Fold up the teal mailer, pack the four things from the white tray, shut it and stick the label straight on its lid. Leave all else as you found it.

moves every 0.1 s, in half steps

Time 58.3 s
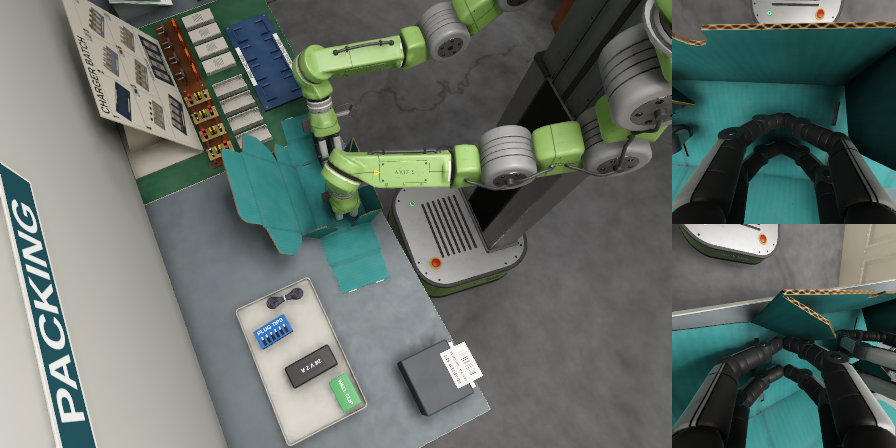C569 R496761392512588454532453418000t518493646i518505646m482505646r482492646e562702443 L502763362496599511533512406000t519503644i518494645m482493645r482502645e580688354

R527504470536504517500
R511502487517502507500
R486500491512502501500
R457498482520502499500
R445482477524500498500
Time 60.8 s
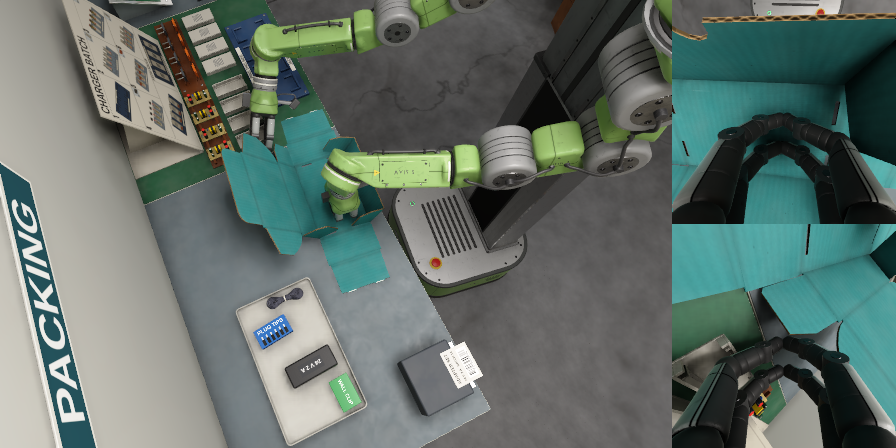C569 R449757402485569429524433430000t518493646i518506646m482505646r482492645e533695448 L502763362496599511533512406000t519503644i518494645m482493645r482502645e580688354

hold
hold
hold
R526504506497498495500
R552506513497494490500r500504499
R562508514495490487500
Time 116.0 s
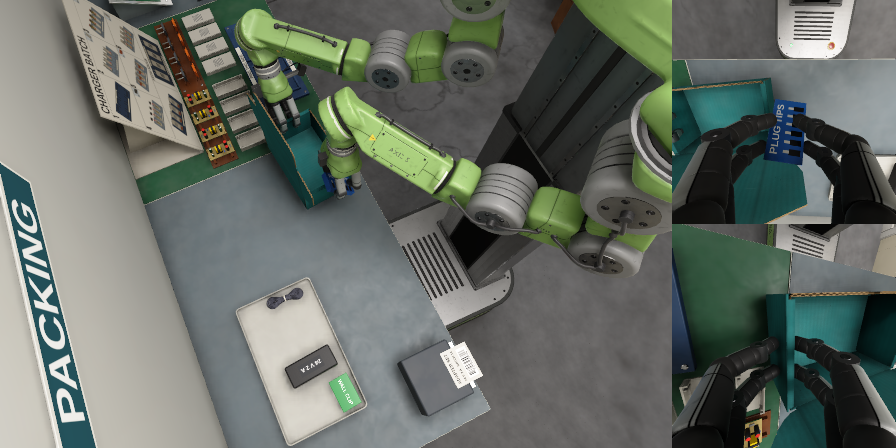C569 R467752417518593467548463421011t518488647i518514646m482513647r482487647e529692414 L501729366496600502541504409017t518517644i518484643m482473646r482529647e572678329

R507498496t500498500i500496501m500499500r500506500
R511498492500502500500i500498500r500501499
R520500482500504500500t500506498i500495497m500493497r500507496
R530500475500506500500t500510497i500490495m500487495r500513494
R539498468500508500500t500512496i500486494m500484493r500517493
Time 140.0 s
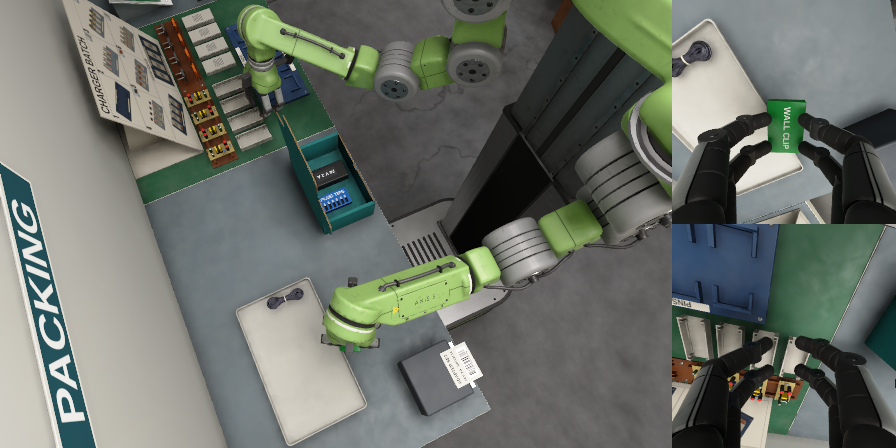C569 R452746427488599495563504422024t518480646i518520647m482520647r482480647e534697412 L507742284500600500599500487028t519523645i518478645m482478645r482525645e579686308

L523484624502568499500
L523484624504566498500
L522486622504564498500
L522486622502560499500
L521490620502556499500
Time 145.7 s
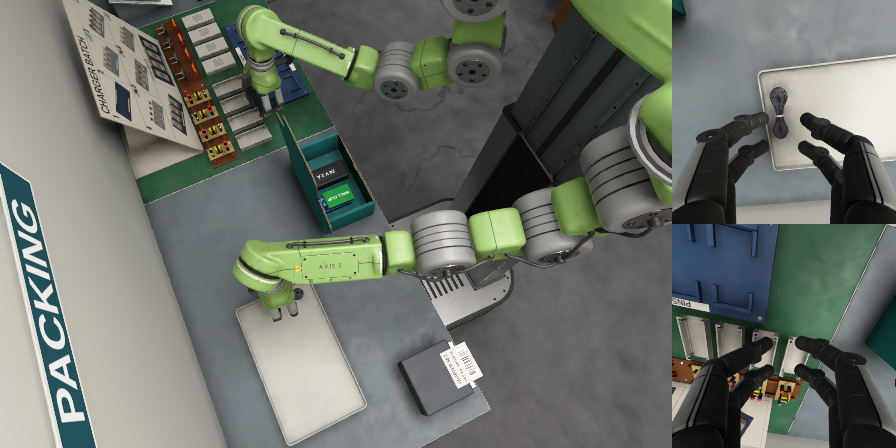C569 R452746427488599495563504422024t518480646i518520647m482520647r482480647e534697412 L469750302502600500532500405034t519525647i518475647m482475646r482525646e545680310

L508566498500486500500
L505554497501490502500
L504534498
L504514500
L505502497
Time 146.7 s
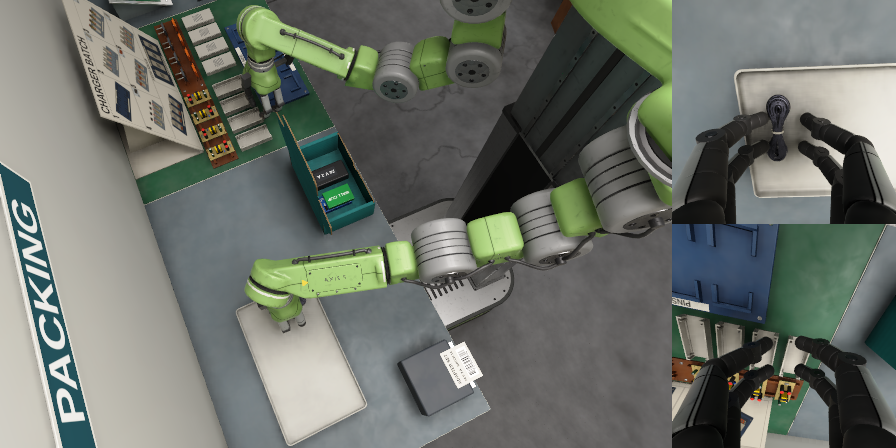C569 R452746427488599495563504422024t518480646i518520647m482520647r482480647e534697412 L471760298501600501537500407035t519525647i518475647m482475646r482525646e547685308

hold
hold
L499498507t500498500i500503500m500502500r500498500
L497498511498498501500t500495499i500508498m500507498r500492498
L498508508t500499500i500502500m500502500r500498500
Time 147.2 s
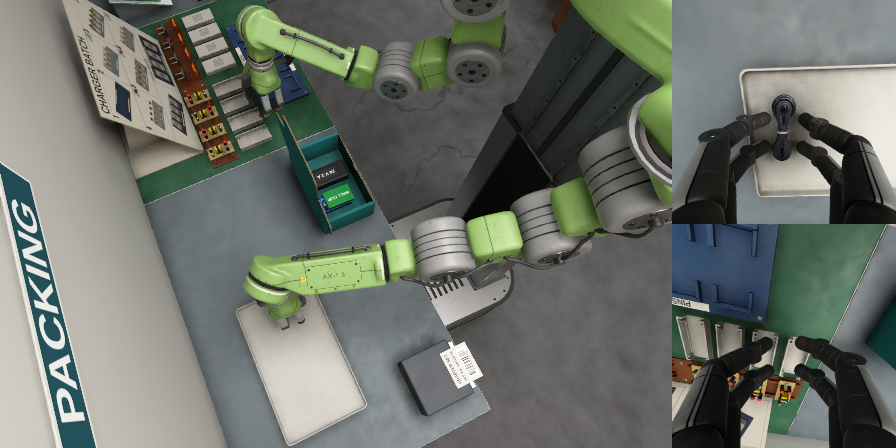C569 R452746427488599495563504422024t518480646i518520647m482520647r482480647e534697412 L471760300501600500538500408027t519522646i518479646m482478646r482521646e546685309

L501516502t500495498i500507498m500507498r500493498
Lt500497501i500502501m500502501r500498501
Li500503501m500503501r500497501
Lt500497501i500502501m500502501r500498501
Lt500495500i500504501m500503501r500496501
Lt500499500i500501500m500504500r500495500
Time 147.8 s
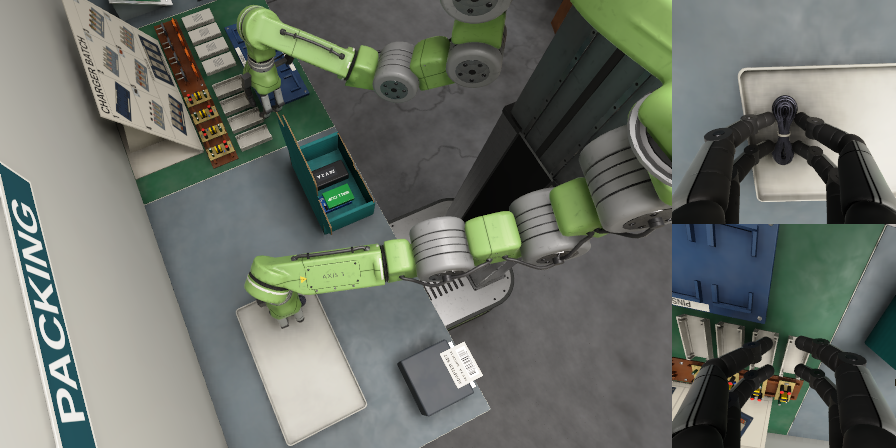C569 R452746427488599495563504422024t518480646i518520647m482520647r482480647e534697412 L470762300501600500538500408020t519518647i518482647m482482647r482518647e546685309

Lt500497499i500504499m500503499r500497499
Lt500493497i500510496m500509496r500492496
Lt500489496i500515494m500514494r500486494
Lt500489496i500516494m500514495
L502496499r500486495
L502476499
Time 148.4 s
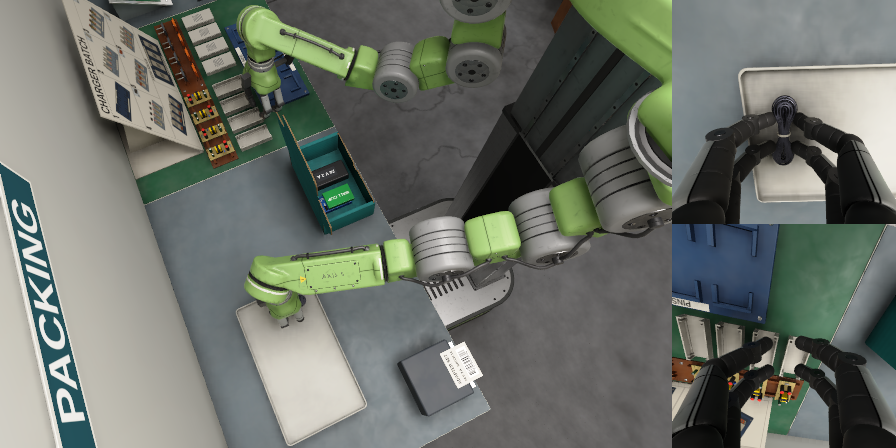C569 R452746427488599495563504422024t518480646i518520647m482520647r482480647e534697412 L471762300501600500538500408017t519517646i518483646m482483646r482516646e546685309

L502454499m500513495
L504440500
L503438501
L502452499
L502470499
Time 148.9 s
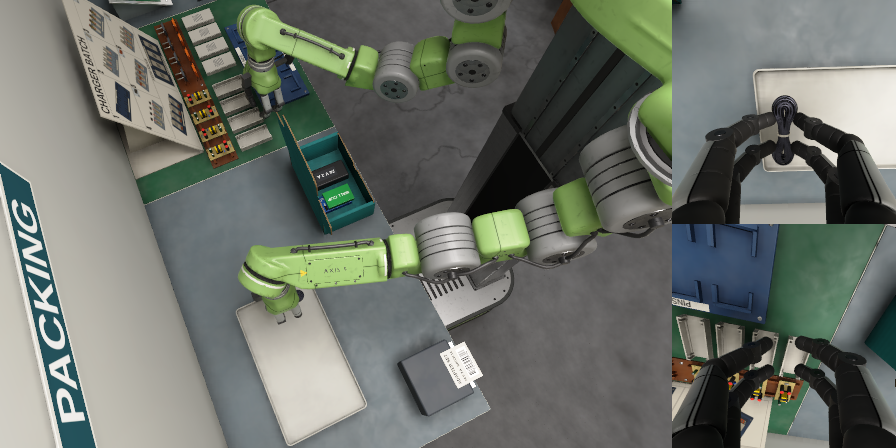C569 R452746427488599495563504422024t518480646i518520647m482520647r482480647e534697412 L471748300500600500538500408017t519517646i518483646m482483646r482516646e547681309

hold
L502496499
hold
hold
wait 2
L547490520
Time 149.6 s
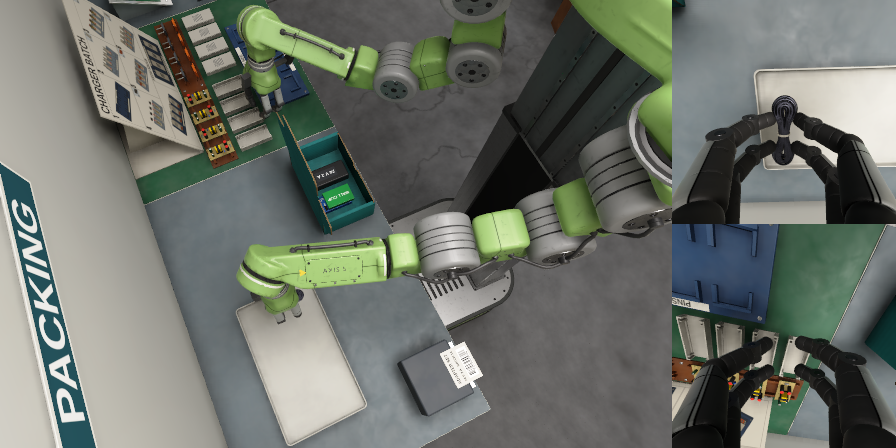C569 R452746427488599495563504422024t518480646i518520647m482520647r482480647e534697412 L470747300501600500538500408017t519517646i518483646m482483646r482516646e547681309

L592484541500498500500
L611480552
L611478550
L609480551501498497500
L603484554e593506514
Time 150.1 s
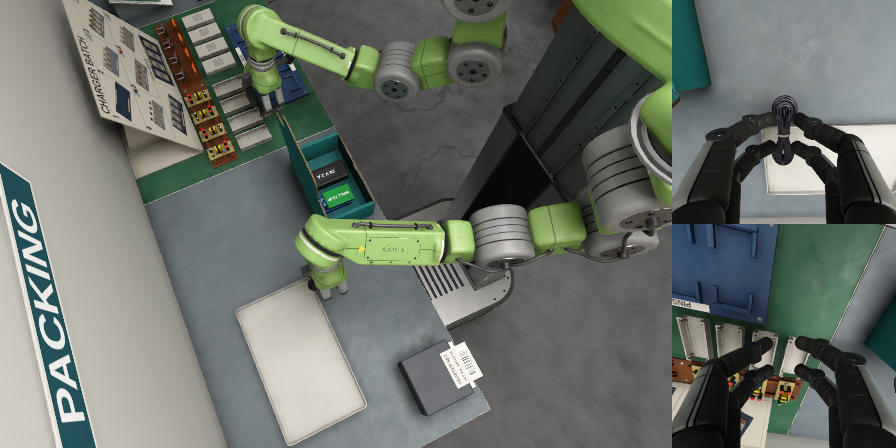C569 R452745427487599495563504422024t518480646i518520647m482520647r482480647e534697412 L497742312500600499540499408017t519517646i518484646m482483646r482516646e574685314

L590486563e581506511
L574488574e562506510
L550490589502498499500e534500509
L530492602e510498510
L508494604e483494516
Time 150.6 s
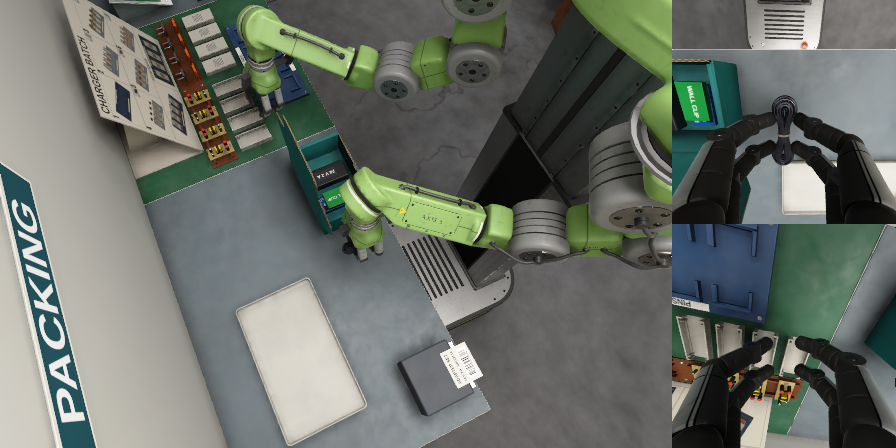C569 R452745427488599495563504422024t518480646i518520647m482520647r482480647e533697412 L514739334500600499541500409017t519517646i518484646m482483646r482516646e588686317

L491498602
L471498599
L460498594502500499500
L453498595
L452498596
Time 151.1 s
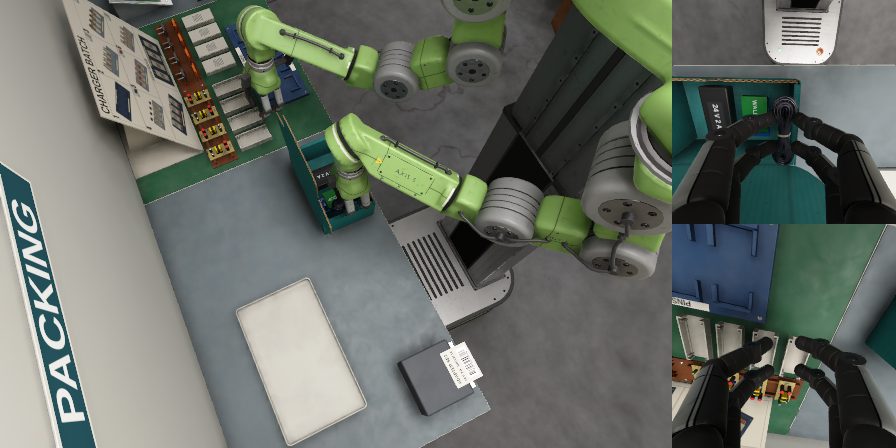C569 R452746427488599495563504422024t518480646i518520647m482520647r482480647e533697412 L506739360501600499541499409017t519517646i518484646m482483646r482516646e574683327

L452498593
L453502591
L460524574
L469546553
L481558533
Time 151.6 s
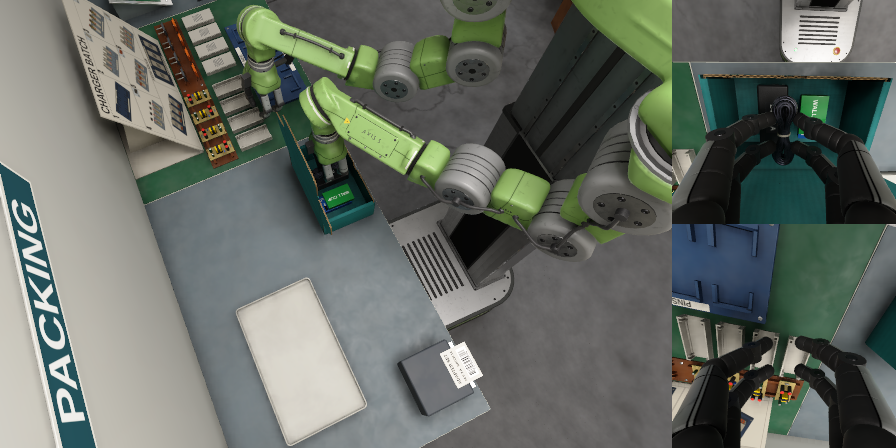C569 R452746427488599495563504422024t518480646i518520647m482520647r482480647e534697411 L494745381502600499541499409017t519517646i518484646m482483646r482516646e559680340

L491558516
L497550506
L501536502
L503518501
hold
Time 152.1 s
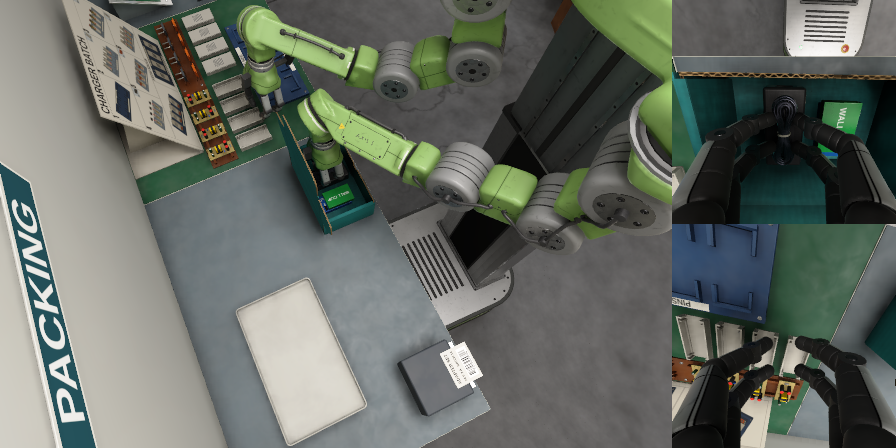C569 R452746427488599495563504422024t518480646i518520647m482520647r482480647e534697411 L493756384501600500541500409017t519517646i518484646m482484646r482516646e556683342

hold
Lt500493497i500511496m500510496r500490496
L504498498t500497499i500504499m500503499r500497499
Lt500501500i500499500m500499500r500501500
L504494498t500501500i500499500m500499500r500501500
L505470497t500502500i500498500m500498500r500502500
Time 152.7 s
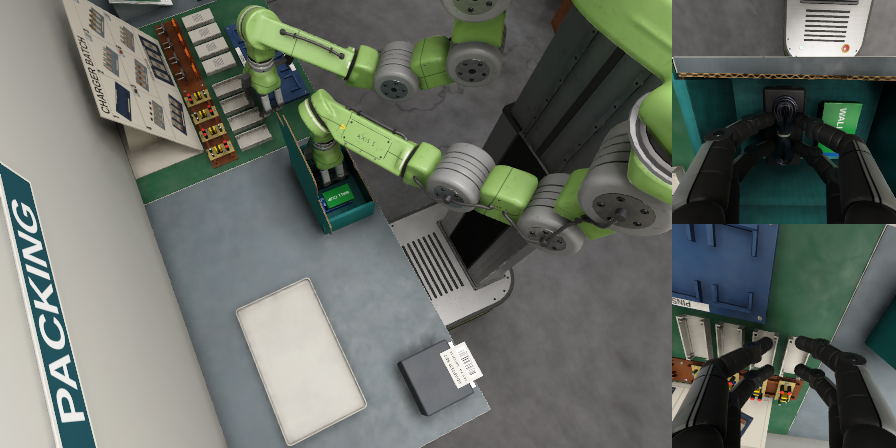C569 R452746427488599495563504422024t518480646i518520647m482520647r482480647e534697411 L493756384501600500541500409021t518519647i518482647m482482646r482518646e557683342

L506442494t500502500i500498500m500498500r500502500
L510430485t500505500i500495500m500495500r500505500
L514434475t500504500m500496500
L513452477
L509470486
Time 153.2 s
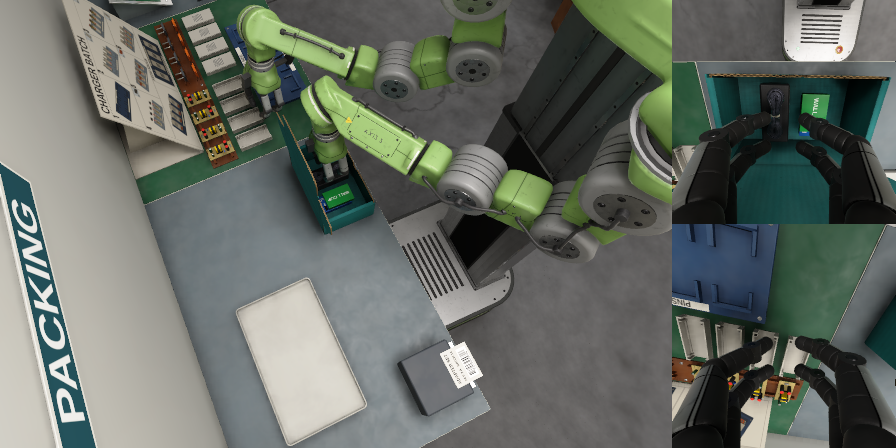C569 R452746427488599495563504422024t518480646i518520647m482520647r482480647e534697411 L495740380500600500541500409031t518524647i518477647m482477646r482523646e561679338

L505486493
hold
hold
hold
hold
hold
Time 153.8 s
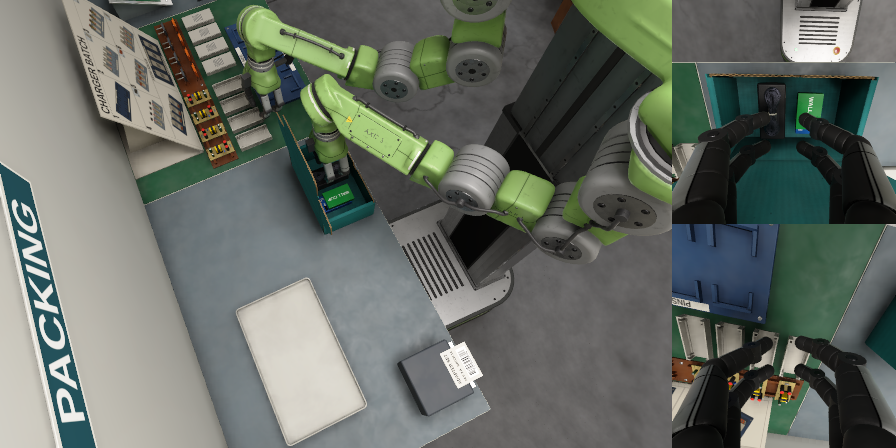C569 R452746427488599495563504422024t518480646i518520647m482520647r482480647e534697411 L496739379501600500541500409031t518524647i518477647m482477646r482523646e561678338

R504498498
R504498498
R504498498
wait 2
B497499501
B491494502
B482486505
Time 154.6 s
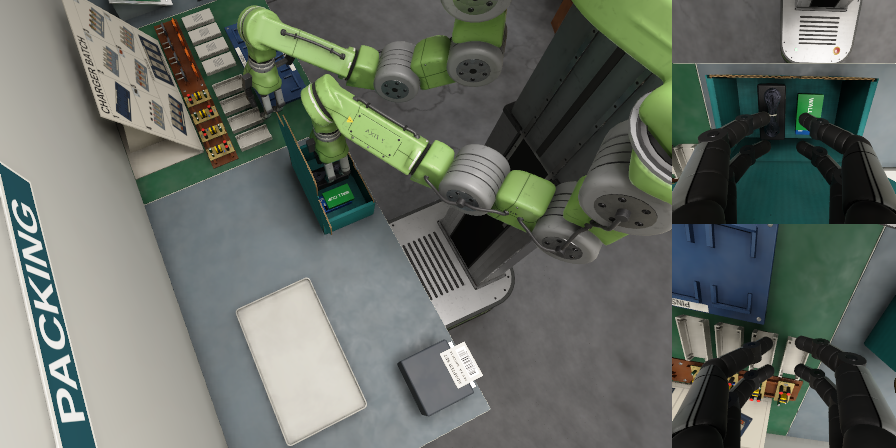C569 R453746427488599495563504422024t518480646i518520647m482520647r482480647e535697413 L496739379501600500541500409031t518524647i518477647m482477646r482523646e562678339

B473478507
B465472509
B458467511
R503498505498500501500 B453463512
B450460513
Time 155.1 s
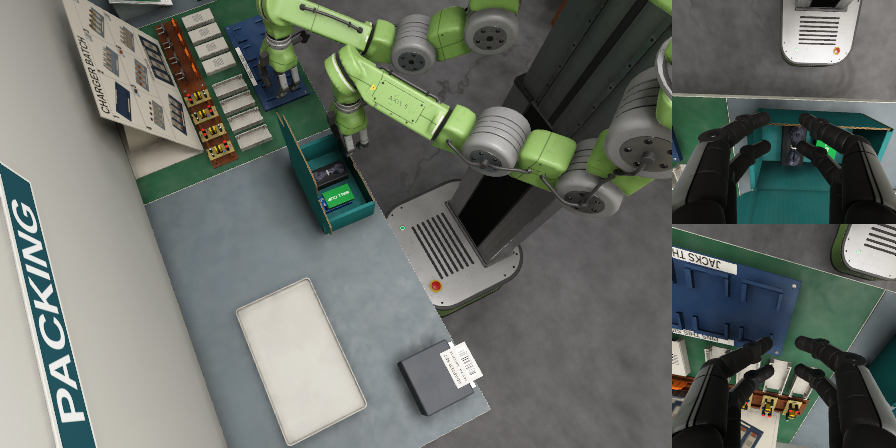C569 R463745445488599494566504425024t518480646i518520647m482520647r482480647e545697433 L508739399501600500544500410031t518524647i518477647m482477646r482523646e575678361

B449459514
R501500497 B450460514
B452462513
B456465511
B461469510
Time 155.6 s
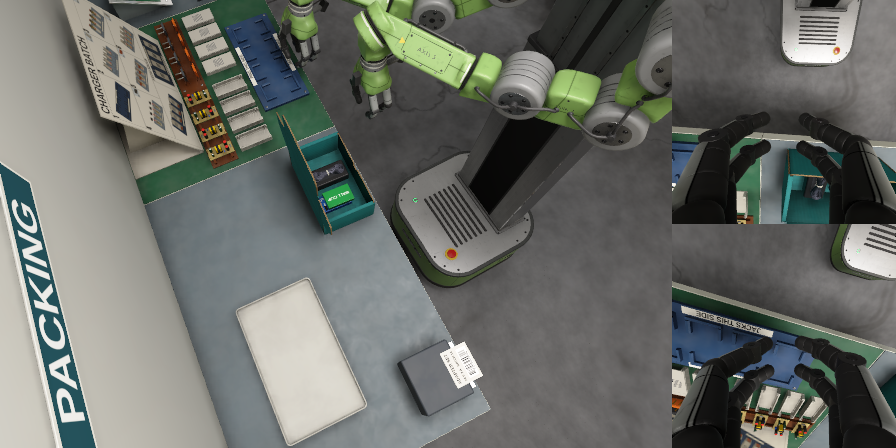C569 R474746469488599493569503428024t518480646i518520647m482520647r482480647e557697460 L522739425501600500549500413031t518524647i518477647m482477646r482523646e590678390

B469475508
B477481506
B485488504
hold
hold
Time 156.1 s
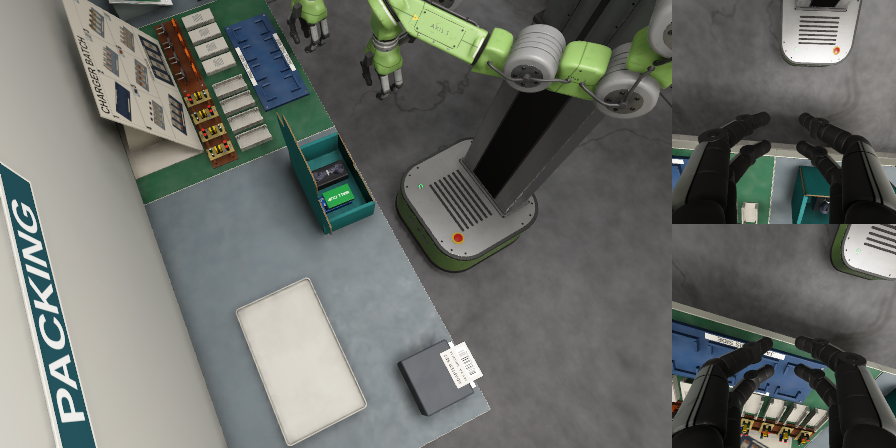C569 R479745479488599493571503429024t518480646i518520647m482520647r482480647e562697472 L527739437501600500550499414031t518524647i518477647m482477646r482523646e596678402

R498496488499502498500m500499500r500501500 L498498488501502502500t500499500i500501500 B500500500
R498476462493516490500t500502500i500497499m500496499r500504499 L493492454502512504500t500498500m500501500r500499500
R500454436488532482500t500505498i500492497m500491497r500509497 L489484420504524507500t500496499i500506499m500505499r500495499
R501442422484538479500t500501499i500498499m500497499r500502499 L488478402506528511500t500498500i500502500m500501500r500498500
R501442413483540477500t500499501i500501501m500502501r500498501 L487478396506528511500t500498500i500502500m500501500
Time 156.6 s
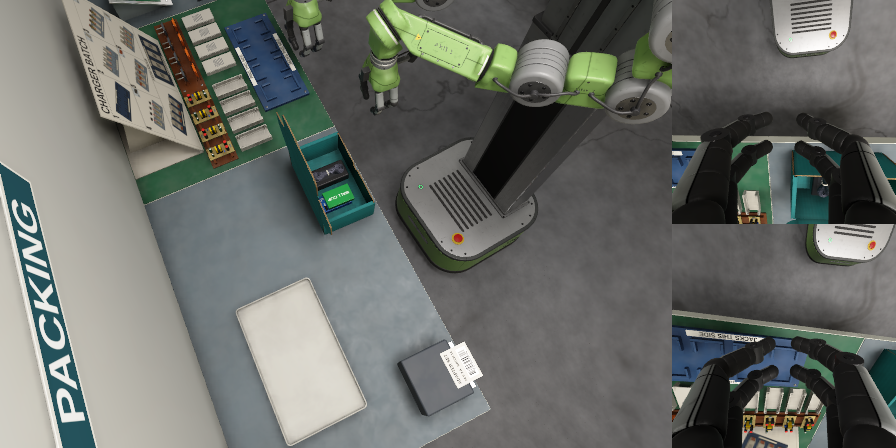C569 R478738466496599487556491417016t518484645i518515645m482514645r482486645e556690470 L524736421496600504537505407025t518521646i518480646m482479646r482520646e600681395

R499442412483540477500 L486480394505528509500t500495499i500506498m500506499r500494499
R497442413483540477500 L485480395503530510500t500499500i500501500m500500501r500500501
R497444413482540475500 L483480396504530512500t500496499i500506499m500505499r500494499
R499444414482540475500 L484480398504530512500t500501501i500498501m500499501r500501501
R500442416483540477500 L486480397503528510500
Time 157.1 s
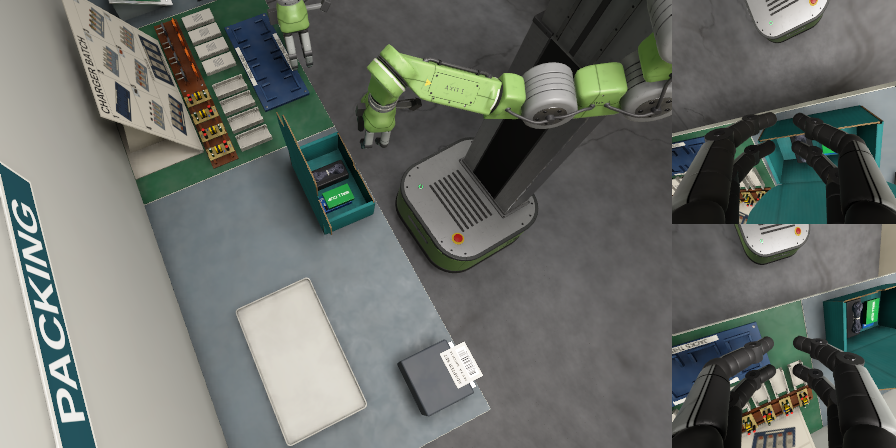C569 R477723442510595470517469406021t518481647i518518646m482518647r482482647e547675466 L519731393488599511510512401017t518517646i518484646m482483646r482517646e602683384

R501442418483538477500 L487480396505528509500
R500444416482540475500 L486478397506530511500t500501500
R497450418483540473500 L485478395504530512500
R493458424483542464500e460468485 L485480395503528510500
R490466430483542452500e447480485 L484480398504528512500e481490474
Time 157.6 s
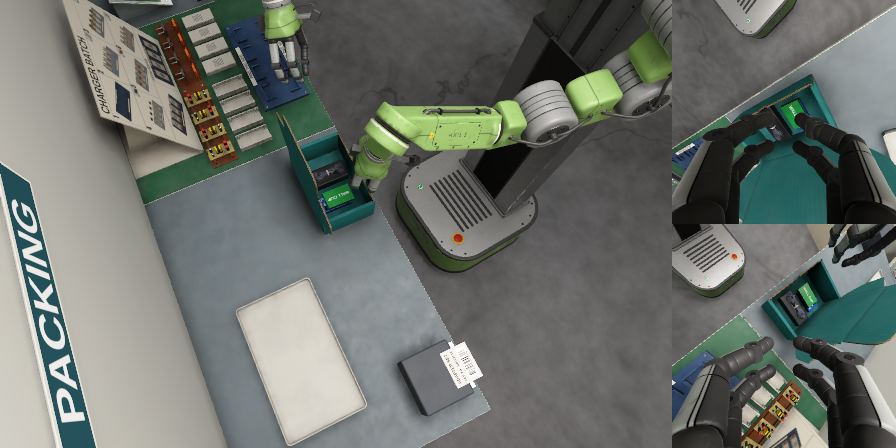C569 R476709420519585452473457414021t518481647i518518646m482518647r482482647e540664462 L514725365484597520482517403022t518519647i518481646m482481647r482519647e597681373

R485478438483542443500 L481480401506532515500
R481484444482544437500 L481482408507538517500
R481486444482544432500 L476482417509546525500
R484486445484544432500 L476484429512552532500
R487488446484544432500 L473484437515556537500
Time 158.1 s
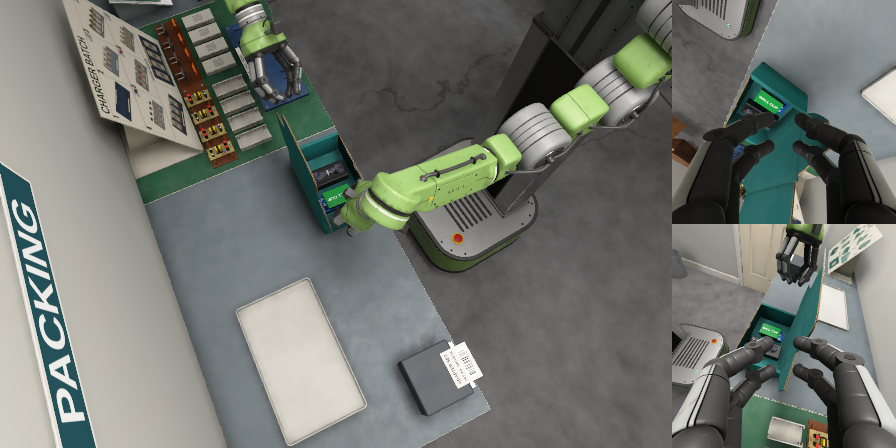C569 R471704403538558428422479441021t518481647i518518646m482518647r482482647e524658459 L507721342476590536443517420022t518519647i518481646m482481647r482519647e589676357

R489488449483542439500 L472484443516560539500
R493492470489528463500 L473486449514556538500
R500498491495510487500 L476488456512548535500
R503500501 L486492469508534523500
L493494483505520513500
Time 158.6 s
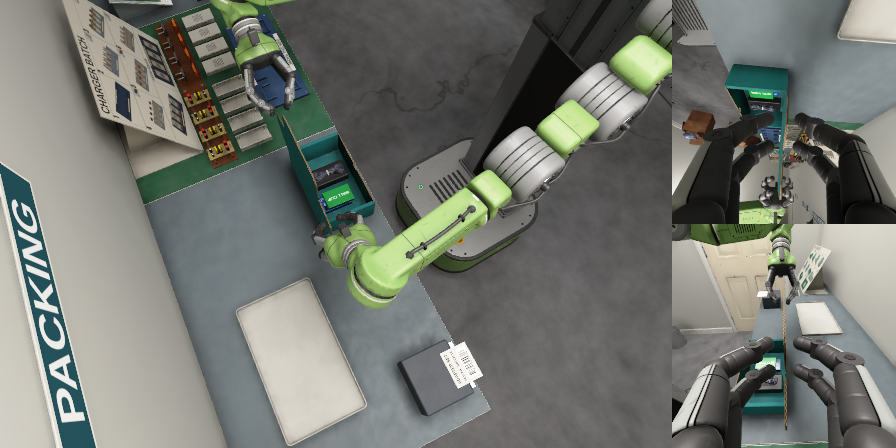C569 R469702395538540417409501459021t518481647i518518646m482518647r482482647e521661459 L499718329473576560410503456022t518519647i518481646m482481647r482519647e578665339

L498496496501508506500
hold
hold
hold
hold
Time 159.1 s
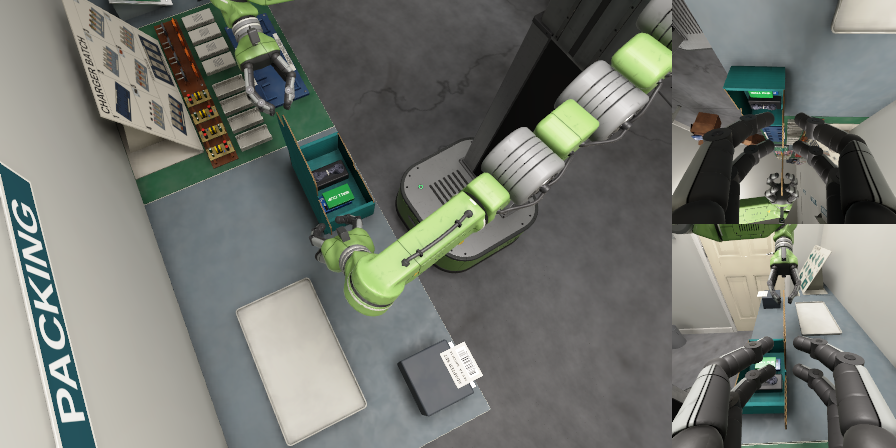C569 R469702395538540417409500459021t518481647i518518646m482518647r482482647e521661459 L498717329474575561408501460022t518519647i518481646m482481647r482519647e576663338

hold
hold
R504500503 L505498504
hold
hold
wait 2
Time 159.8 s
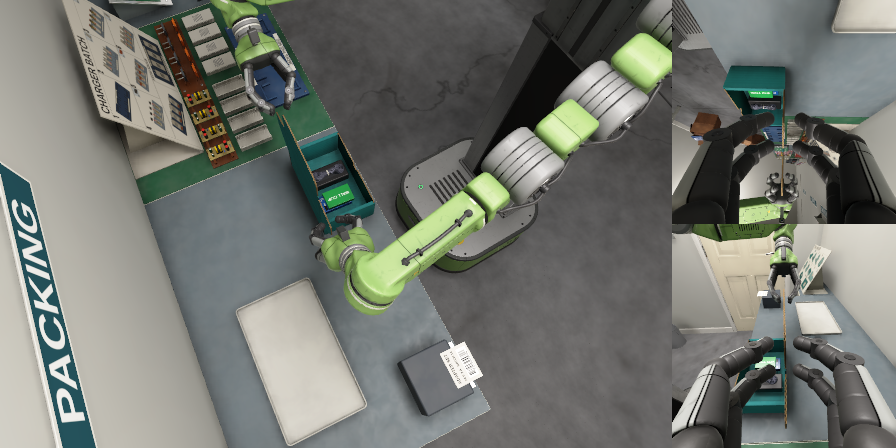C569 R469702396538540417409500459021t518481647i518518646m482518647r482482647e521661459 L498717329474575561408501460022t518519647i518481646m482481647r482519647e576663338

R513506482502500499500t500502500i500499500m500499500r500501500e506522490 L500510513501500502500t500499500i500501500m500502500r500498500e495496496
R522516461t500508497i500491497m500490497r500510497e513538482 L494522526499500503500t500493498i500510497m500510497r500489497
R527522454501500497500t500503500i500498500m500497500r500502500e514540479 L492528532499500503500t500498500i500502500m500502500r500497500e497512511
R525518457t500504498i500495498m500495498r500505498 L491528530499502503500t500494498i500507498m500508497r500492497
R516510475t500511495i500484493m500484493r500516493 L491526530t500501501i500497501m500497501r500503501
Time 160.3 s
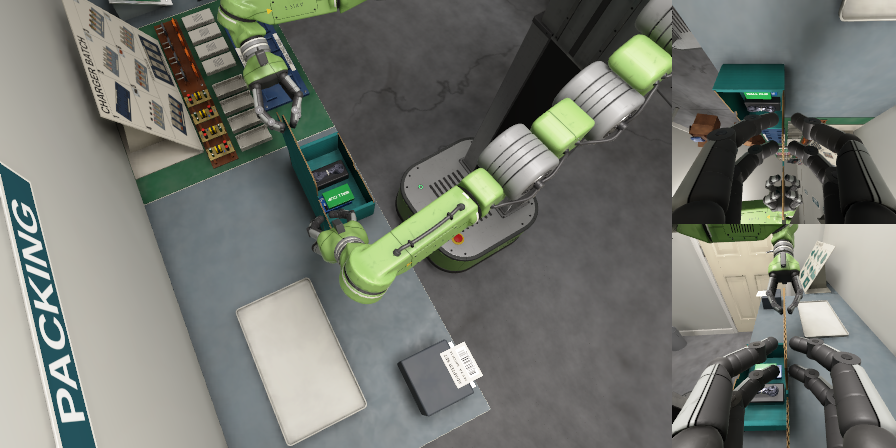C569 R474706386539540417409502459010t518487645i518513645m482512645r482488645e524668455 L496724335473574561408499461011t518514645i518487645m482488645r482511645e576666341

R508504494t500503501i500498501m500497501r500503501 L493526529498500501500t500499501i500500501m500500501r500499501
R505500502i500501503 L499514519t500498501i500501502m500501502r500499502
Rt500502499i500496499m500493497r500506498 Lt500496500r500497501
Rt500515491i500478487m500477486r500523486 Lt500495500i500504500m500504500r500495500
R503496501t500527483i500463474m500462473r500537474 L504498500t500495500i500506500m500505500r500494500
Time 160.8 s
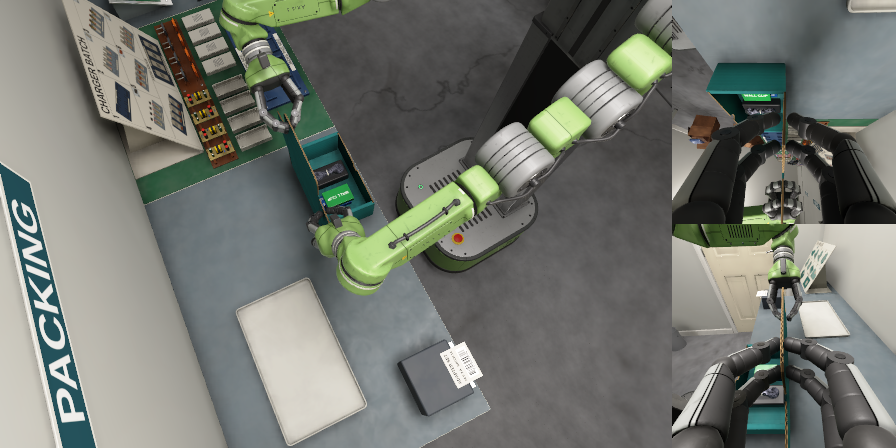C569 R474707386539540417409502459000t518492644i518506643m482507644r482494644e525669455 L495727338473575561408498461005t518510646i518489647m482489647r482509647e576668343

Rt500525485i500467478m500464475r500535476 Lt500496500m500505500r500494500
R504496503497500504500t500524486i500468479m500465476r500534477 Lt500495500i500505500m500505500r500499500
R513500507486500533500e500500500 Lt500495498i500508497m500508497r500491496e499512498
R524504512472500562500 Lt500485492i500523487m500523487r500475486
R534508516465502578500i500467478r500535476 Lt500475484i500536475m500535475r500463474
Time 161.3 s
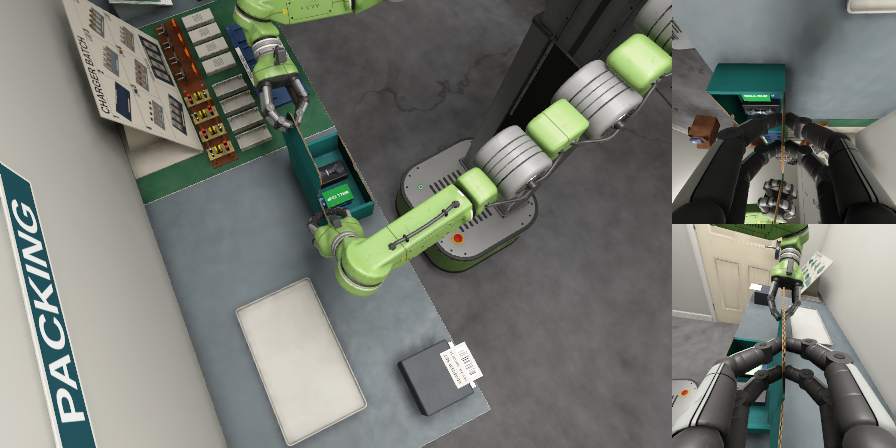C569 R476708387526539412413470461000t518494644i518507644m482505644r482493644e533672457 L494727338473575561408499461000t518506646i518493646m482493647r482506647e576670343

R534512516462500582500 Lt500473482i500539471m500538471r500460470
R527518513462500582500i500466476
R521522509461500580500 Lr500462472
R517528507463498579500 Lt500475483
R515530508464498581500
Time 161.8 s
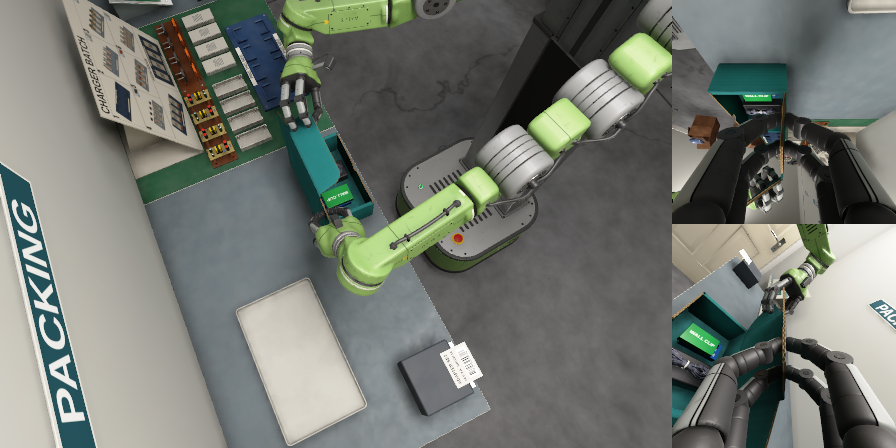C569 R482712389505518402461410482000t519494644i518507644m482505644r482493644e554690463 L495727338473575561408498461000t518505645i518493646m482493646r482505646e576670343

R513532507464500581500
R507532505464500576500
R503532501466500572500
R497530499469500569500
R497528499470500566500
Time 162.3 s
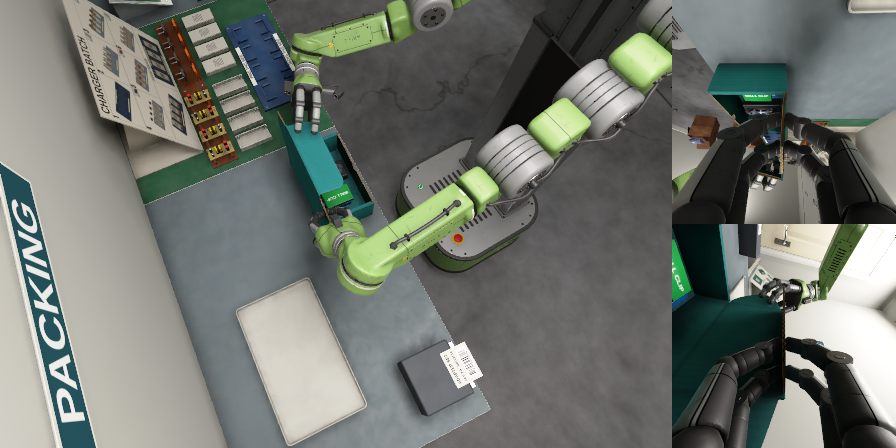C569 R482719389502488401528405512000t518494644i518507644m482506644r482493644e554700464 L495727338472575561408498460000t518505645i518493646m482493646r482505646e576670343

R497524499474500557500t500517491i500473484m500473484r500528483
R500510504491500521500t500506497i500490495m500490495r500511495
R505498513508500482500t500499500i500501500m500500499r500499500
R509494529514500472500m500501500
R507496544510500476500t500498499i500501499m500500499r500498499
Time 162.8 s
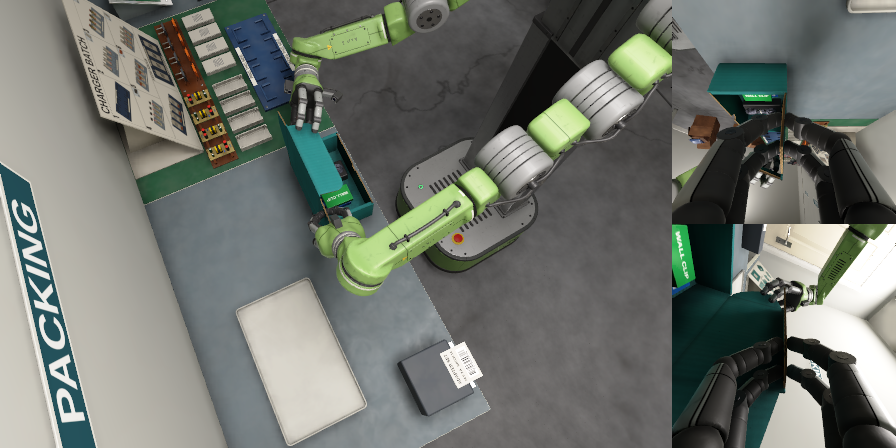C569 R482720393502487401532406513002t518493644i518510645m482509645r482492645e552701464 L495727338473575561408498461000t518505645i518493646m482493646r482505646e576670343

R504500550507498483500t500497500i500500499m500501499r500498500
R498502556507496492500t500498500m500500499
R484496554511486521500t500494501i500505500m500507500r500493501
R471488552520472550500t500493501i500506501m500508501r500492501
R464482551523466565500t500493502i500507502m500508502
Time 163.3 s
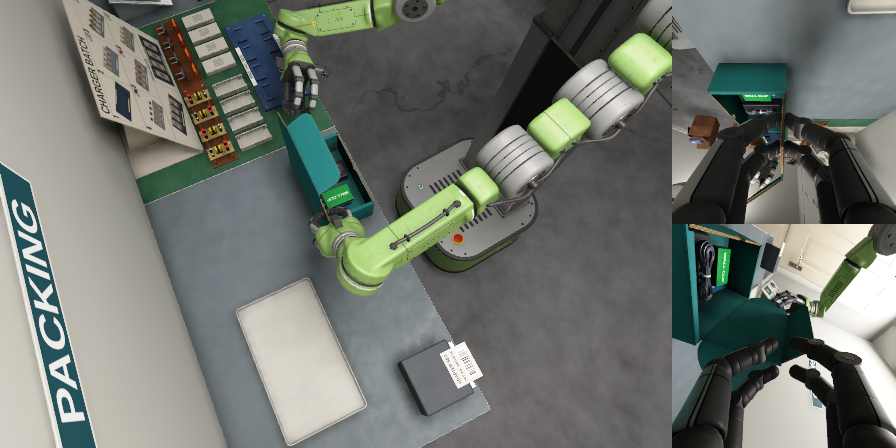C569 R479719407516501401547412507014t518485645i518515645m482515645r482485645e545697469 L495727338473575561408498460000t518505645i518493646m482493646r482505646e576670343

R464482551524464566500t500495502r500495502
R466482547526464566500i500503501m500503501r500497501
R468482542526466566500
R472486524526466566500t500499500
R475488504526466566500
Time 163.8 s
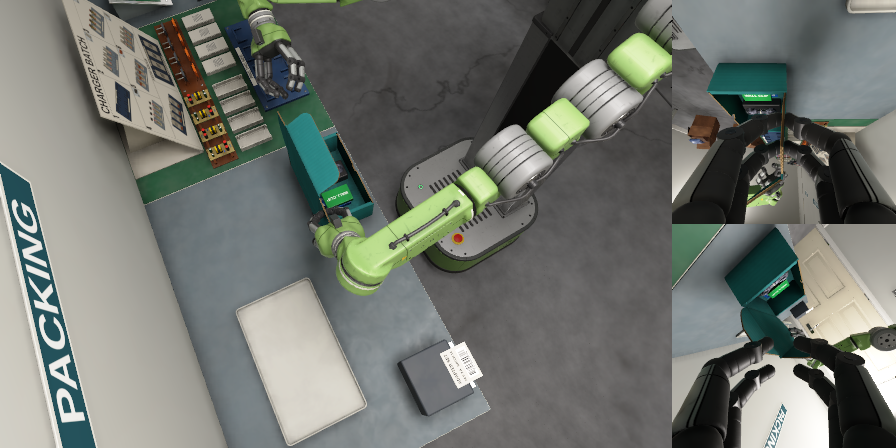C569 R470717418534539415587453513021t518481647i518519646m482519646r482481647e526684470 L494727338473575561408498460000t518505645i518493646m482493646r482505646e576670343

R478490484524466566500
R481494469523466565500
R485496467522470558500
R488496473519474549500
R494498480512482535500
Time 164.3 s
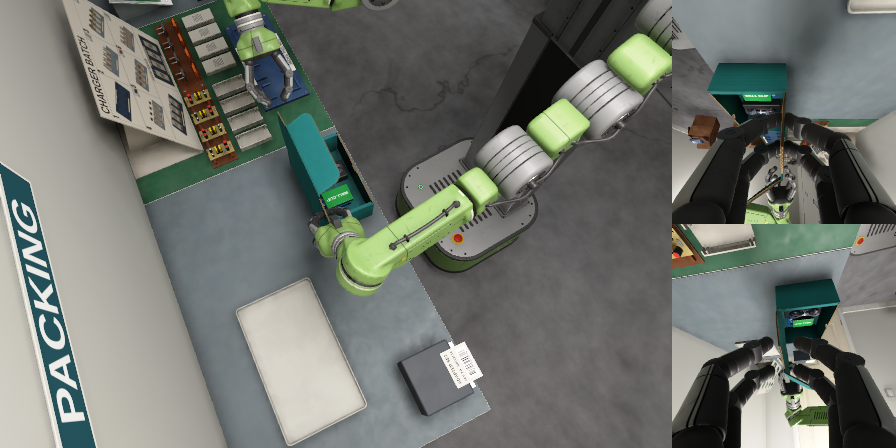C569 R464717411527571435594497535022t518481647i518519646m482519646r482481647e524682462 L495727338473575561408498461000t518505645i518493646m482493646r482505646e576670343

R496496488507490521500
R500498496504496512500
hold
hold
hold
R510510488t500501500i500499500m500499500r500501500 Lt500480488i500533478m500533477r500468479
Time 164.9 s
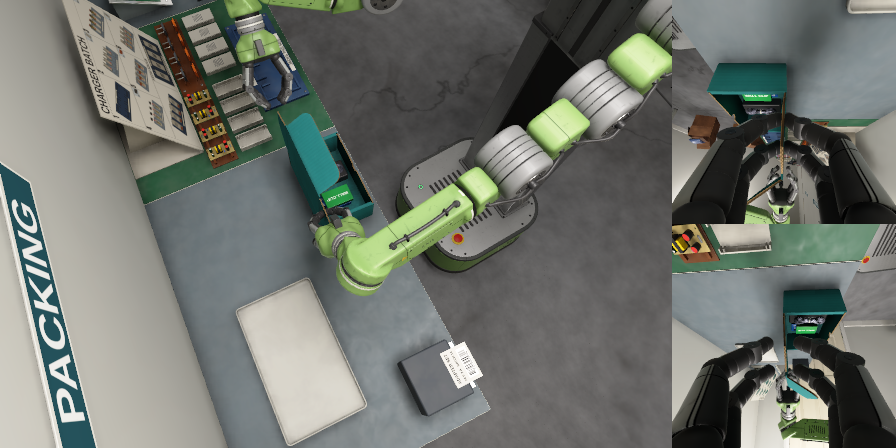C569 R463717410523575437593503538022t518481647i518519646m482519646r482481647e525683460 L495727338473575561408498460000t518505645i518493646m482493646r482505646e576670343

R515522476498500501500t500505499i500494498m500494498r500507498 Lt500483491i500528483m500529482r500473483
R516528471499498503500t500502500i500498500m500498500r500502500 Lt500486492i500525485m500525484r500476486
R514528472499498503500t500502499i500497499m500497499r500504499 Lt500487494i500523488m500523487r500478488
R514528470497498504500t500506498i500492497m500492497r500508497 Lt500488494i500521489m500521488r500480489
R514526472t500503501i500497501m500498501r500502501 Lt500489494i500519490m500520489r500481490
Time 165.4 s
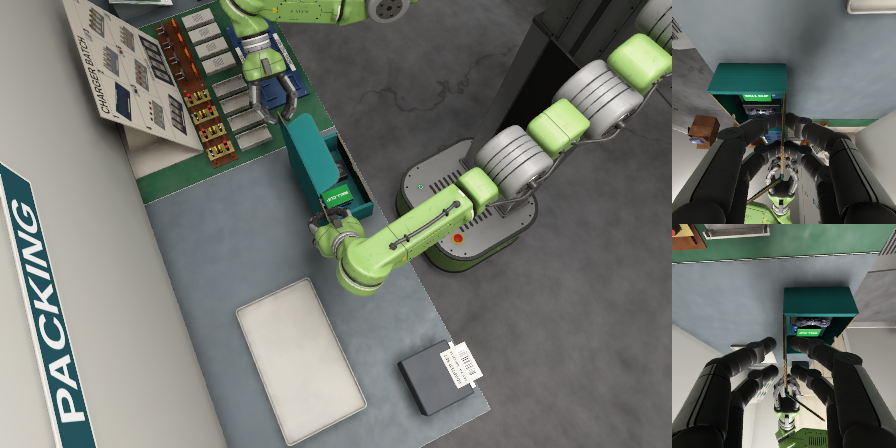C569 R466725403523574437592505539012t518486645i518514645m482514645r482487645e528687457 L495727338473575561408498460000t518506646i518493646m482493646r482506646e576670343

R512514484499500503500m500499502r500502502 Lt500489495i500518491m500519490r500482491
R509502495t500502501i500500502m500500502r500500502 Lt500490495i500517491m500518490r500483491
Rt500505500i500497500m500496500r500504500
Rt500505500i500495500m500495500r500505500 Li500516492m500517491r500483492
Rt500505500m500495500r500505500 Lt500490495r500484492
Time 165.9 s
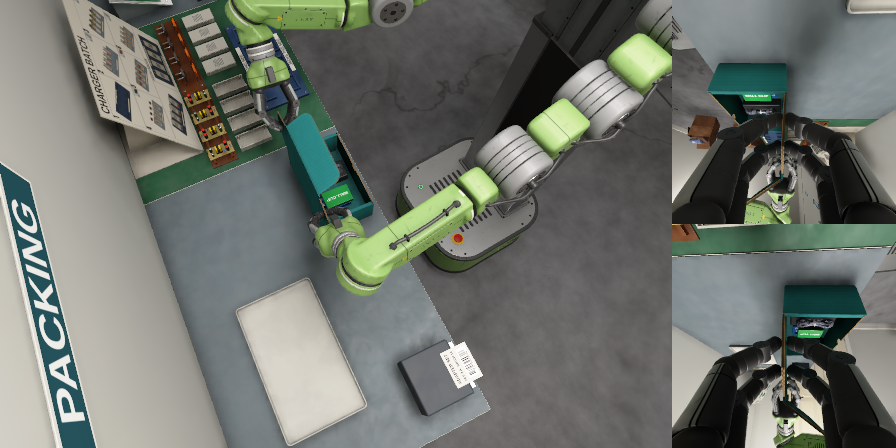C569 R467727400522574437592506539003t518491647i518510646m482510646r482491647e529689457 L495727338473575561408498460000t518506646i518493646m482493646r482506646e576670343

R504498503500504500500t500505500i500496500m500496500r500505500 L504498503501496502500
R511500503498520501500t500502499i500498499m500498499r500503499 L510500506500480504500e534552521
R518500504497538499500t500505497i500492496m500492496r500509496 L519500510498462505500i500515492e565588540
R526500506497548499500t500509495i500486493m500486493r500514493e569564515 L525500516501452506500e542552527
R530502505496556500500t500512494i500484493m500483492r500516492e540546508 L526502520501442506500e583578562
